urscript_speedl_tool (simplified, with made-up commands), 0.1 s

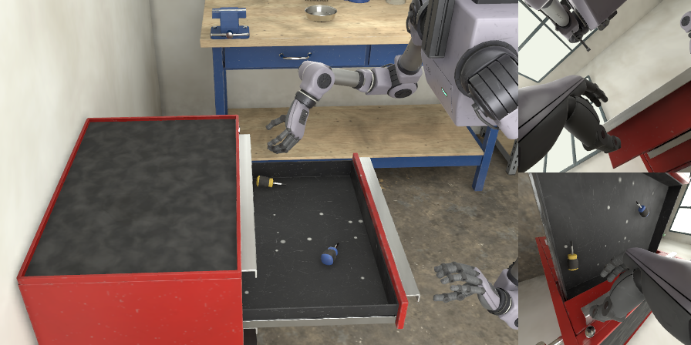R 38 862 1440, -82 54 18, 21 58 -79, 58, tips 15 11 124, 24 83 126, 5 83 125, -14 84 122, -36 84 109. L 427 982 956, -99 11 -4, 11 99 0, 70, tips 15 -4 124, 24 -90 126, 5 -90 125, -15 -89 122, -37 -89 109. Base. Camera 1039, 0 57 82, 100 0 0

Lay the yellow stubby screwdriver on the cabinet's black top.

right: speedl(in_tool([0.051, 0.039, 0.006, -0.05, 0.43, 0.57]), a=5)
right: rq_move(102)
right: set_thumb([0.000, 0.000, 0.000])
right: set_index([0.000, 0.000, 0.000])
right: set_middle([0.000, 0.000, 0.000])
right: set_ring([0.000, 0.000, 0.000])
right: set_little([0.000, 0.000, 0.000])
left: speedl(in_tool([0.000, 0.000, 0.000, 0.00, 0.00, 0.00]), a=5)
left: rq_move(67)
left: set_thumb([0.000, 0.000, 0.000])
left: set_index([0.000, 0.000, 0.000])
left: set_middle([0.000, 0.000, 0.000])
left: set_ring([0.000, 0.000, 0.000])
left: set_little([0.000, 0.000, 0.000])
set_base([0.000, 0.000, 0.00])
